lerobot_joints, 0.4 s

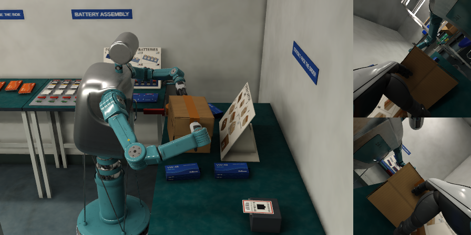R joints 48 58 -23 90 130 -85 -73, 472 -265 152, 3 53 -85, -4 85 53, 96, tips 16 -12 123, 22 102 126, 5 104 125. L joints 43 62 -31 123 114 -49 -47, 433 137 152, 14 -51 -85, -14 84 -53, 96, tips 16 12 123, 22 -100 125, 3 -105 126. Torso joints 222. Base. Camera 352 -1875 1066, 2 89 -45, 100 -3 -1
{"right_j1.pos": 48.4, "right_j2.pos": 57.9, "right_j3.pos": -23.4, "right_j4.pos": 89.9, "right_j5.pos": 129.8, "right_j6.pos": -84.6, "right_j7.pos": -73.3, "right_grip.pos": 100, "right_thumb_x.pos": 15.5, "right_thumb_y.pos": -12.3, "right_thumb_z.pos": 122.9, "right_index_x.pos": 21.5, "right_index_y.pos": 101.8, "right_index_z.pos": 125.5, "right_middle_x.pos": 4.8, "right_middle_y.pos": 104.0, "right_middle_z.pos": 125.3, "left_j1.pos": 43.3, "left_j2.pos": 61.7, "left_j3.pos": -31.4, "left_j4.pos": 122.5, "left_j5.pos": 113.9, "left_j6.pos": -48.7, "left_j7.pos": -47.3, "left_grip.pos": 100, "left_thumb_x.pos": 15.7, "left_thumb_y.pos": 11.9, "left_thumb_z.pos": 122.8, "left_index_x.pos": 21.6, "left_index_y.pos": -100.2, "left_index_z.pos": 124.9, "left_middle_x.pos": 3.2, "left_middle_y.pos": -105.1, "left_middle_z.pos": 125.7, "t1.pos": 221.8, "forward.pos": 0.0, "left.pos": 0.0, "turn_left.pos": 0.0}

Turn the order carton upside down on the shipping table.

{"right_j1.pos": 44.4, "right_j2.pos": 58.5, "right_j3.pos": -21.4, "right_j4.pos": 93.6, "right_j5.pos": 127.4, "right_j6.pos": -80.6, "right_j7.pos": -79.4, "right_grip.pos": 100, "right_thumb_x.pos": 15.4, "right_thumb_y.pos": -12.1, "right_thumb_z.pos": 123.3, "right_index_x.pos": 21.4, "right_index_y.pos": 118.0, "right_index_z.pos": 117.8, "right_middle_x.pos": 3.7, "right_middle_y.pos": 111.9, "right_middle_z.pos": 124.4, "left_j1.pos": 41.9, "left_j2.pos": 61.8, "left_j3.pos": -32.3, "left_j4.pos": 124.6, "left_j5.pos": 108.4, "left_j6.pos": -46.3, "left_j7.pos": -50.7, "left_grip.pos": 100, "left_thumb_x.pos": 15.6, "left_thumb_y.pos": 11.9, "left_thumb_z.pos": 122.8, "left_index_x.pos": 21.4, "left_index_y.pos": -106.8, "left_index_z.pos": 123.7, "left_middle_x.pos": 4.7, "left_middle_y.pos": -123.0, "left_middle_z.pos": 121.2, "t1.pos": 221.8, "forward.pos": -0.1, "left.pos": -0.1, "turn_left.pos": 0.0}
